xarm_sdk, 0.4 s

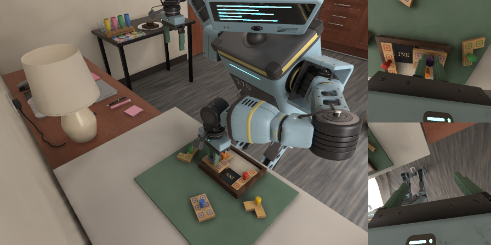R 325 -285 337, 0 0 -100, 0 -100 0, 110. L 458 167 78, 0 0 -100, 4 -100 0, 17. Base. Camera 833 611 714, -40 -67 -63, -84 54 -5
right.set_servo_cartesian([324.9, -284.6, 336.7, 180.0, 0.0, 0.0])
right.set_gripper_position(850)
left.set_servo_cartesian([457.6, 167.0, 78.3, -179.8, -0.2, 2.1])
left.set_gripper_position(128)
base.move(0.0, 0.0, 0.0)

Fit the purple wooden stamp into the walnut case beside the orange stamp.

right.set_servo_cartesian([324.9, -284.7, 336.6, 180.0, 0.0, 0.0])
left.set_servo_cartesian([457.7, 166.6, 68.0, -180.2, -0.5, 2.1])
left.set_gripper_position(3)
base.move(0.0, 0.1, 0.0)
